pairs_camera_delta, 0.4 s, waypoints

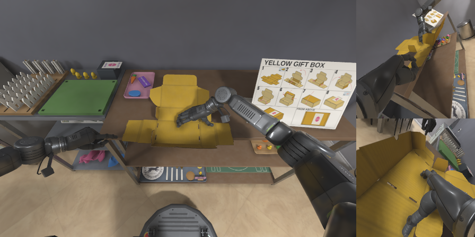R 84 42 716, -3 63 78, -100 0 -4, 96, tips 15 -37 106, 21 130 107, 4 130 108, -13 131 104, -31 124 85. L -322 113 623, 37 37 85, -74 68 3, 0, tips 32 -78 95, 29 -110 121, 5 -40 64, -10 -38 59, -22 -37 55. Base. Head 0 49. Camera 1396, 0 -64 -77

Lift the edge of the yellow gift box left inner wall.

R: position x=+2 y=+9 z=+7 rotation rx=-0.6 ry=+0.2 rz=-0.8 thumb thumb_x=-2 thumb_y=+8 thumb_z=+6 index index_x=+0 index_y=+0 index_z=+0 middle middle_x=+1 middle_y=-5 middle_z=+3 ring ring_x=+0 ring_y=+0 ring_z=+0 little little_x=+0 little_y=+1 little_z=-1 | L: position x=-11 y=+22 z=+12 rotation rx=+1.1 ry=+0.2 rz=-3.4 thumb thumb_x=+0 thumb_y=-1 thumb_z=+1 index index_x=+0 index_y=-1 index_z=+0 middle middle_x=+0 middle_y=+0 middle_z=+0 ring ring_x=+0 ring_y=+0 ring_z=+0 little little_x=+1 little_y=+0 little_z=+0 | base forward=+0 left=+0 turn_left=+0.0 | head pan=-0.1 tilt=-0.1
